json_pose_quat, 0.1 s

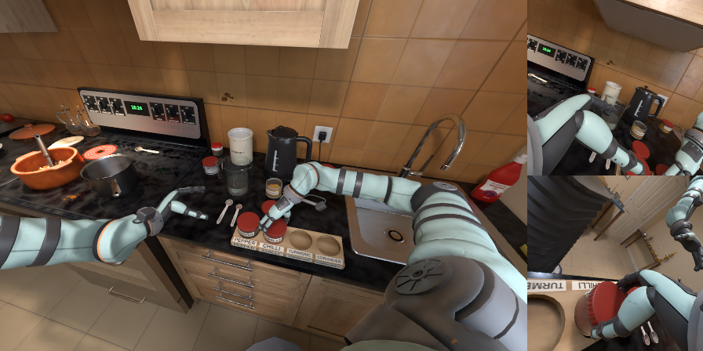R 389 -280 65, 7 2 -100, 5 100 3, 68, tips 13 0 105, 17 81 105, 2 81 105. L 470 -89 205, -17 -91 -38, -98 21 -7, 81, tips 13 11 103, 18 -87 105, 3 -90 105. Base. Camera 87 -46 578, 67 -41 -62, -51 -86 2
{"right": {"position": [0.389, -0.280, 0.065], "rotation": [0.033, 0.025, 0.999, 0.012], "gripper": 0.068, "thumb": [0.013, 0.000, 0.105], "index": [0.017, 0.081, 0.105], "middle": [0.002, 0.081, 0.105]}, "left": {"position": [0.470, -0.089, 0.205], "rotation": [0.413, 0.508, -0.659, 0.370], "gripper": 0.081, "thumb": [0.013, 0.011, 0.103], "index": [0.018, -0.087, 0.105], "middle": [0.003, -0.090, 0.105]}, "base": [0.000, 0.000, 0.000]}

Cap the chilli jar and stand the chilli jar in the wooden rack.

{"right": {"position": [0.389, -0.281, 0.061], "rotation": [0.034, 0.025, 0.999, 0.011], "gripper": 0.052, "thumb": [0.016, 0.044, 0.097], "index": [0.016, 0.045, 0.101], "middle": [0.005, 0.068, 0.104]}, "left": {"position": [0.469, -0.090, 0.205], "thumb": [0.014, 0.011, 0.103], "index": [0.018, -0.090, 0.105]}}
